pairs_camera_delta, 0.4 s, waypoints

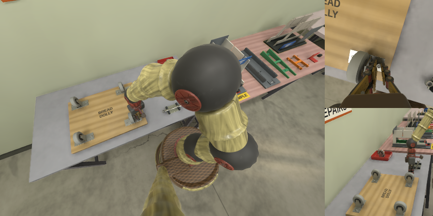R -171 59 788, -8 45 89, 76 -55 35, 12. Camera 800, 0 -42 -91

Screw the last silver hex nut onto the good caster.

position x=+1 y=+3 z=+6 rotation rx=-0.3 ry=+2.6 rz=+5.2 grip=-12
